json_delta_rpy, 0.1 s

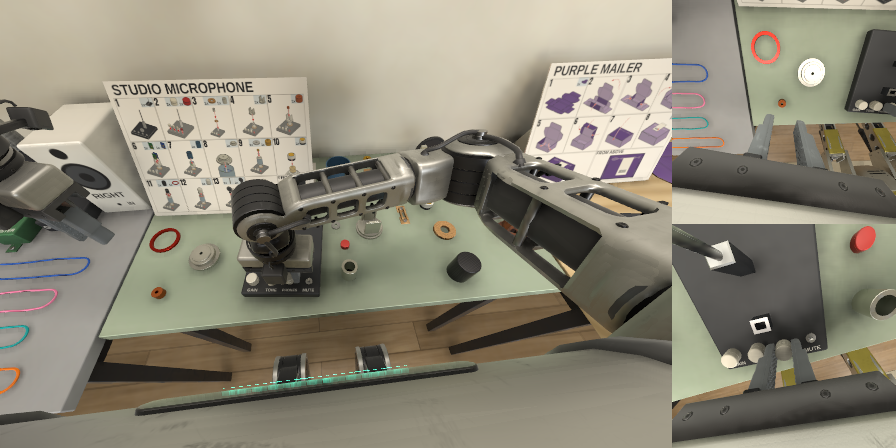R 291 68 51, 0 0 -100, -12 -99 0, 21. L 331 340 192, 0 0 -100, -26 -97 0, 28. Base. Head -6 55. Camera 112 -8 475, 57 -6 -82, -11 -99 0

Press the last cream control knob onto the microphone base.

{"right": {"position": {"x": -0.1, "y": 0.0, "z": -0.4}, "grip": 0.00}}
